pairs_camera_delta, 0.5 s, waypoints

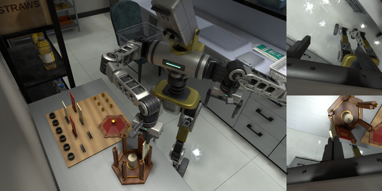R 14 184 855, -3 72 69, -89 -33 31, 2. L 330 61 902, -3 72 69, -88 -35 33, 110. Base. Camera 1010, 3 -72 -69

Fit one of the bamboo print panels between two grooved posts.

R: position x=-1 y=+20 z=+19 rotation rx=-0.1 ry=+0.0 rz=+0.0 grip=+3 | L: position x=+0 y=+0 z=+0 | base forward=+0 left=+0 turn_left=+0.0
